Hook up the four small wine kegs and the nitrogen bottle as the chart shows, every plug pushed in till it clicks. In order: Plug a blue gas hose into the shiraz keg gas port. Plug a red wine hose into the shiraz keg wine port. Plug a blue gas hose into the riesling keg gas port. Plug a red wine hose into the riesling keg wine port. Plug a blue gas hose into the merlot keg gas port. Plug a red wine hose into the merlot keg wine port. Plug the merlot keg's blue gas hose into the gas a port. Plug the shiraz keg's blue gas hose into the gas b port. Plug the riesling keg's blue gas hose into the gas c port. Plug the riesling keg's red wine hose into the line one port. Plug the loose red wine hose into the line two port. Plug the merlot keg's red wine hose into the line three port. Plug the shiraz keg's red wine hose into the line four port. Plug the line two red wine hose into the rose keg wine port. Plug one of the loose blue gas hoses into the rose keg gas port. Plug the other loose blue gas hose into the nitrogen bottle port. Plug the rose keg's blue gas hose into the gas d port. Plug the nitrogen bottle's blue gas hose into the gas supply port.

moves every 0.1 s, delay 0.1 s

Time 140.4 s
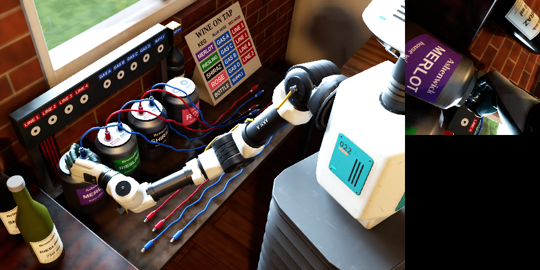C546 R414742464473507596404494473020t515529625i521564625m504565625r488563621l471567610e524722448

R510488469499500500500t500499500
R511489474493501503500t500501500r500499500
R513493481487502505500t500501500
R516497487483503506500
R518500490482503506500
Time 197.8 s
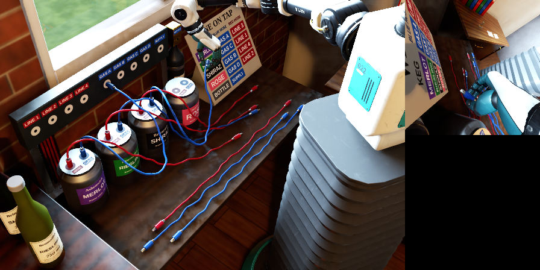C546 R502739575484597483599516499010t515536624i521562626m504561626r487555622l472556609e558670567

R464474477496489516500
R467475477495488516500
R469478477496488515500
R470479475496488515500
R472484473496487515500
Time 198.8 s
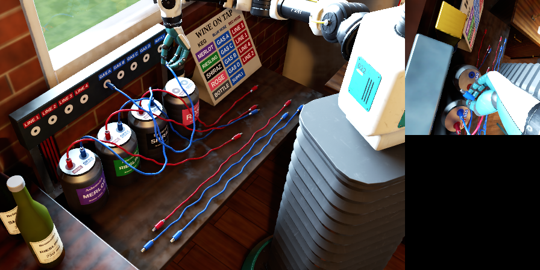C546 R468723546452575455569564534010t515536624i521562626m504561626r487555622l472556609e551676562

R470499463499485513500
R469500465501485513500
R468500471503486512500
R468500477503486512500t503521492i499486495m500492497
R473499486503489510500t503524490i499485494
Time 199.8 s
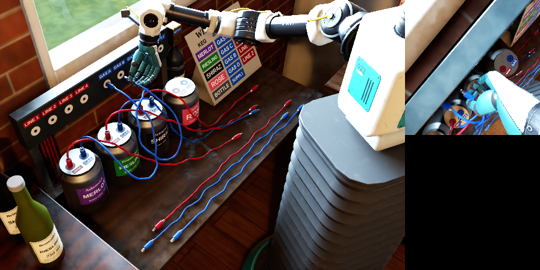C546 R446723529451564441533576556010t515536624i521562626m504561626r487555622l472556609e540686547

hold
hold
hold
hold
R498498504499500498500
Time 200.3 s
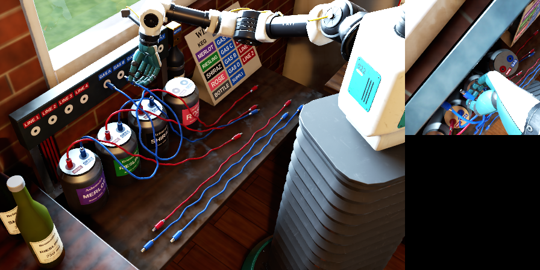C546 R446723529450564441533576555010t515536624i521562626m504561626r487555622l472556609e540686547

R494499507497500497500
R493499507
R495499504
R496498503
R497498503
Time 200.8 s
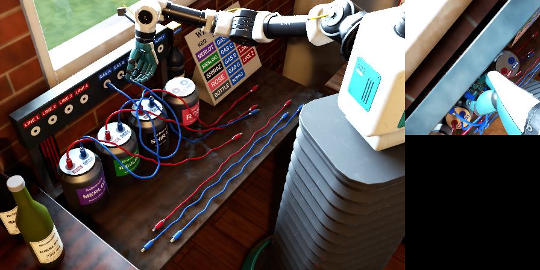C546 R443723532452564440535577553010t515536624i521562626m504561626r487555622l472556609e536684544

R497498503
R497498503
R498498502
Rt503521492i499487496
Rt503523491i499485495m500492497
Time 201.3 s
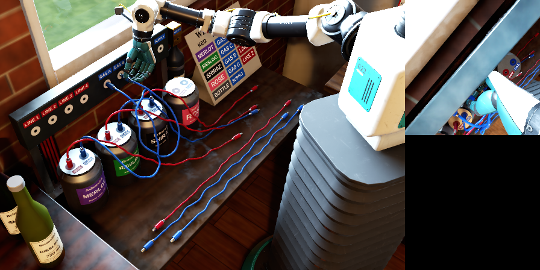C546 R442723533452564439535577553010t514536624i521562626m504561626r487555622l472556609e534684543

Rt504526489i499484494m500491496
Rt504527488i499483494m500490496
R499498501t506535483i499479492m501488495
R497498502500502499500t506536481i499478491
R495497503500504499500t506537480i499477490m501487494r501498500
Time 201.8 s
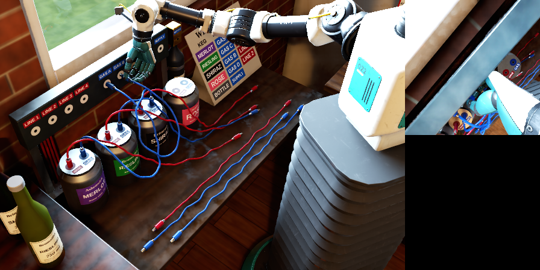C546 R441724533453564439536577553010t514537624i522561626m504561626r487555622l472556609e534683542

R495497504499505499500i498477490m501486494l500499500
R495497503r501493497
R495496503500502501500
hold
hold
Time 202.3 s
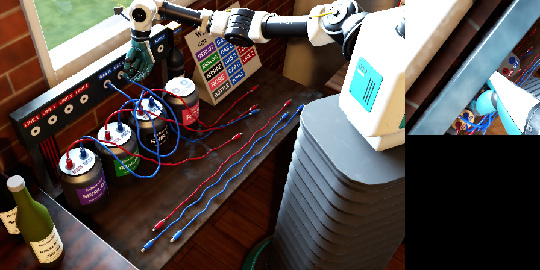C546 R441724534452564441540577550009t513537624i525561626m504561626r487556622l472555609e532682541

R495496504501502502500
R494496505501503502500
R493496506501503501500
R492496506500503501500
hold
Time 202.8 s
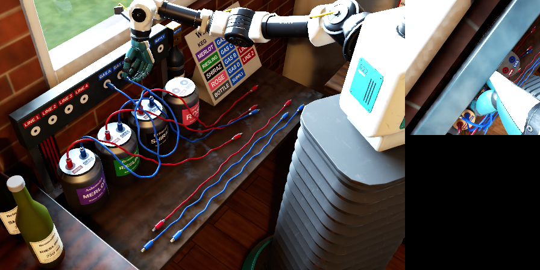C546 R440724534450564441542577549009t512537624i524561626m504562627r487556622l472555609e531682540

hold
hold
R491496507501501501500
R490496508500501500500
hold
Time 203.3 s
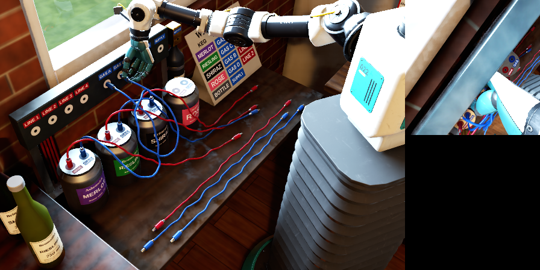C546 R440724534451564441543577548009t511537623i524560626m504562627r487556622l472555609e530680539

hold
hold
hold
hold
R498498501500500500500t508534484i496479492m501486494r501495498l500501500
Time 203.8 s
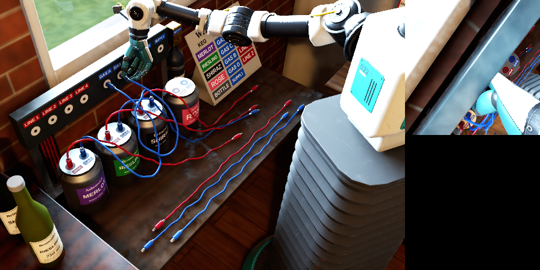C546 R439723535450564441543577547009t511537624i524561626m504562627r487556622l472555609e530680539

R503498498t505517493i496489495m501493496r501501499l500506500
R504497499t503499499i497499498m500501498r501508499l500508500
R506495501t502492501i498504500m500504499r501509500
R510489504t503492501i499505500r500509500l500508500
R515484507500500500500t503493501i499505500m500503500r500504500
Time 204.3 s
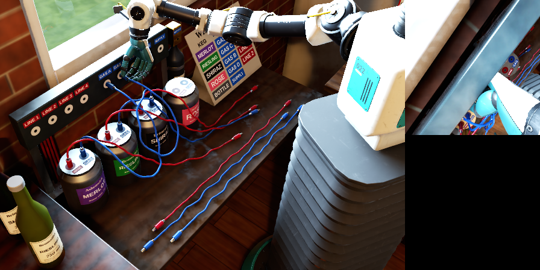C546 R441722536450564441543577547021t515529624i521565625m504565625r488566621l472565609e533682542

R521479510t501497500i499502500m500501500
R526479513499501499500t500500499
R531483515499505495500t499501500i500499500
R536491516499511490500
R538499517500514487500
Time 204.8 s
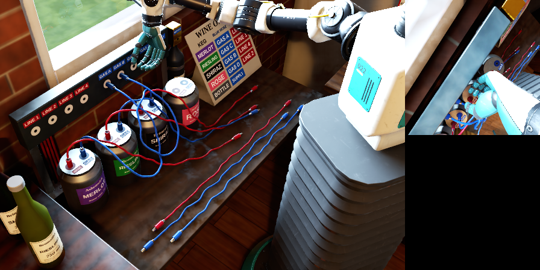C546 R454715543450567445552574543023t515528624i521566625m504566625r488566621l472568609e542678554

R538507517500514486500
R538513516500514486500
R537516515501514486500
R537518514501514486500
R536519514501514485500
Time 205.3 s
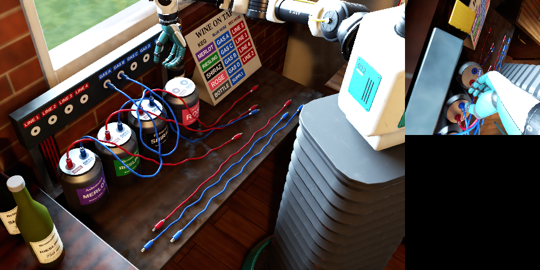C546 R472722551455579457576559527023t515528625i521565625m504566625r488566621l472568609e552673563

R536520513501514485500
R536520512502513486500
R536521511502514486500
R536521510502514486500
R536521508502514486500
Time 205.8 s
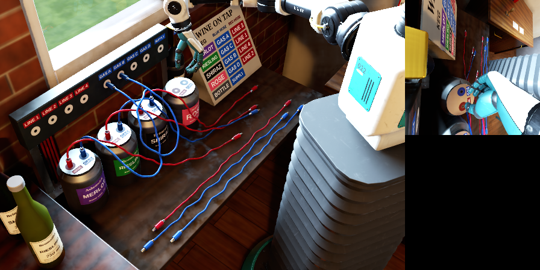C546 R490734558467589469593537508023t515528625i521565625m504566625r488566621l472568609e558669568

R536521507503514487500
R536522506503515487500
R536522505503515487500
R536522503503515488500
R536523501503515488500
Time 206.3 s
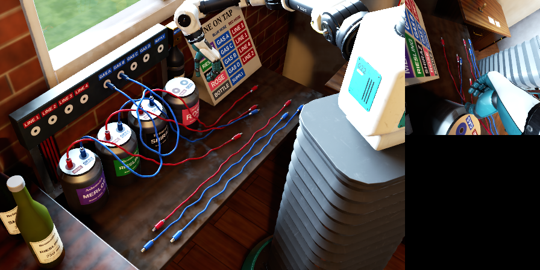C546 R508746562481596481597516484023t515528625i521565625m504566625r488566621l472568609e562666570

R536523499504516489500
R537523497504517489500
R536521498505516490500
R536521497504516491500
R537520497505517491500
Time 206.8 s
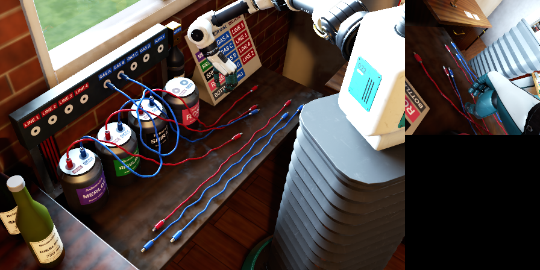C546 R525759562495600491591501458023t515528625i521565625m504566625r488566621l472568609e567668572

R537519497505517492500
R535518497505517493500
R534518497505518494500
R531518497506519495500
R528518498506518496500
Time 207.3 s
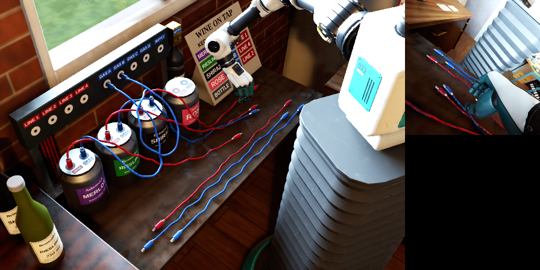C546 R543770562506600501573496432023t515528625i521565625m504566625r488566621l472568609e573667573

R520514498505515498500
R513509499504511500500
R507504499
hold
R500498498500500500500
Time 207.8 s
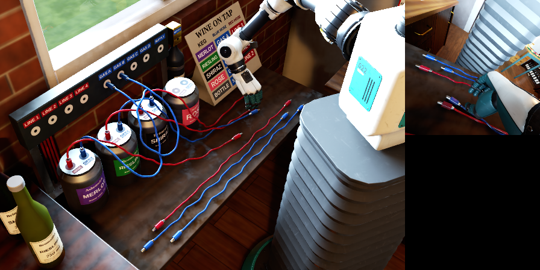C546 R549775562508600505561500421023t515528625i521565625m504566625r488566621l472568609e577668574

hold
hold
R517507509500503500500
R532517518500505501500
R536525520
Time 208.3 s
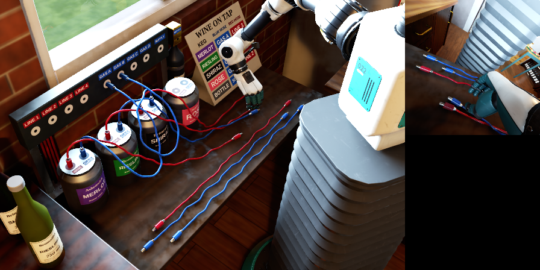C546 R555779565508600505558499419023t515528625i521565625m504566625r488566621l472568609e581670574

R527526514
R516524506
R506518502501500499500
R497510500
R492503499
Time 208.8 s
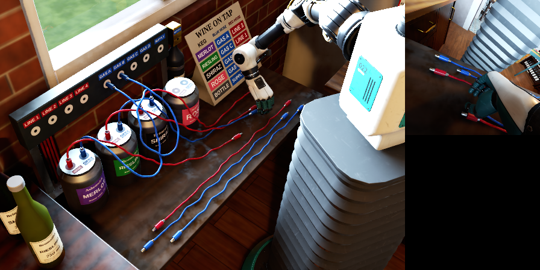C546 R562790569508600505557500418023t515528625i521565625m504566625r488566621l472568609e589684570

R487499498
R483498496
R481498493
R482498491
R486498491
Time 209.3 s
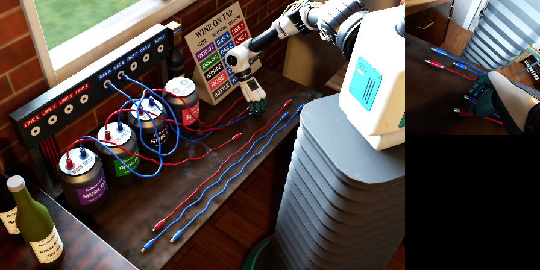C546 R555790567508600505557500418022t515528624i521565625m504566625r488566621l472568609e586689568

R489498492
R494498495
hold
hold
hold
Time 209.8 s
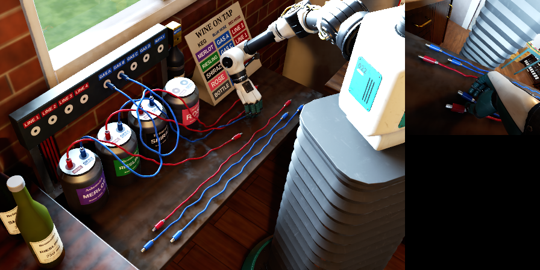C546 R552790566508600505557500418022t515528624i521565625m504566625r488566621l472568609e585690567

hold
R500499499
hold
R499499499
Rt501500500
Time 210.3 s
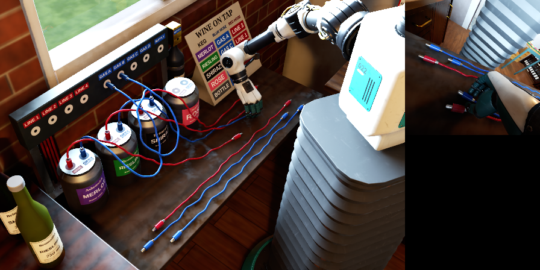C546 R552790566508600505557500418022t515529624i521565625m504566625r488566621l472568609e585690567

hold
hold
R502500497
R503502495t500499500
R503505495
